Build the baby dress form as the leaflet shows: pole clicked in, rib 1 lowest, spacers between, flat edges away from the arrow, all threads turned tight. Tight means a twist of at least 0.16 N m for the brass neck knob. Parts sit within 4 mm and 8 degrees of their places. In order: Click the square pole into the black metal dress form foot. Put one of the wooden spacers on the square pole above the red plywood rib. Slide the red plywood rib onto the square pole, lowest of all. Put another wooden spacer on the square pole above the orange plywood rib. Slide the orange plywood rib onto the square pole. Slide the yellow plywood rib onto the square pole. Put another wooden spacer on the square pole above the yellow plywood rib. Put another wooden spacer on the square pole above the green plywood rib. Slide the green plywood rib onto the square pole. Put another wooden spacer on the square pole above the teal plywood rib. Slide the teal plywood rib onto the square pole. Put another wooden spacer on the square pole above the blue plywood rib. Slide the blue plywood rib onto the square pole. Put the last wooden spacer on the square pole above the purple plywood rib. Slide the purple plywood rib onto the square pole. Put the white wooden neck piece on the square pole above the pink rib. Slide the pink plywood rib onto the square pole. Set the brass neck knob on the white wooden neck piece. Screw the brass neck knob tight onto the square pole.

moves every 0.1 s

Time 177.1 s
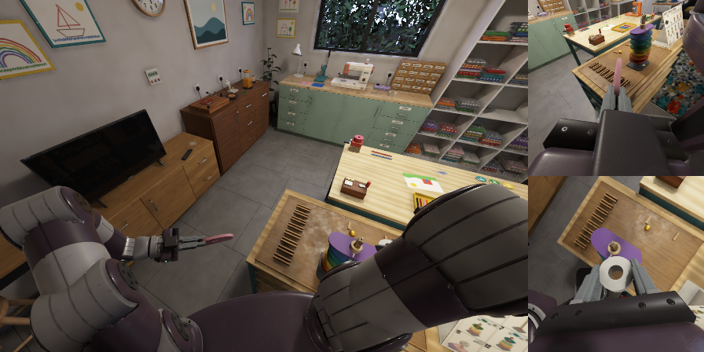C543 R596631314485587547595500532051e554538270 L454650324589532531522529407008e415565292

R496499504501498501500 L555493510519509497500
L555493509519509497500
L555494509520509497500
L556494509521509498500
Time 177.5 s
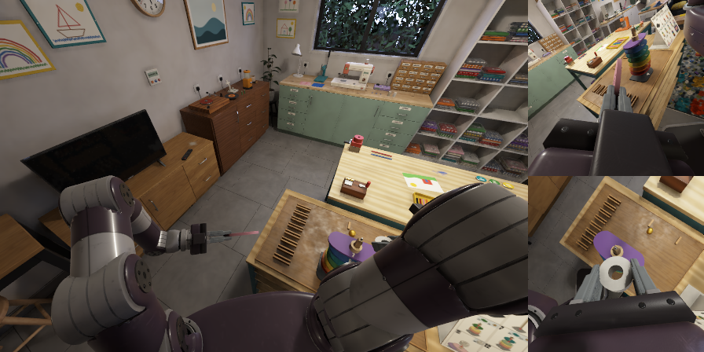C543 R595631315483587547594500533051e554538270 L476647329594521525511553416008e427568302

R500499500 L555494509521508498500
L555494508521508498500
L554494507520508498500
L555494507521507498500
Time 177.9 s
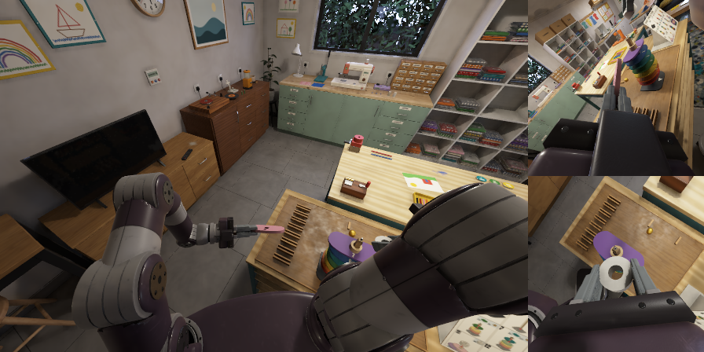C543 R595631315483587547594500533051e554538270 L500645334597513518502575434008e445571309

L554494506521506498500
L554495506521506498500
L554494506521506497500
L554494506521506497500
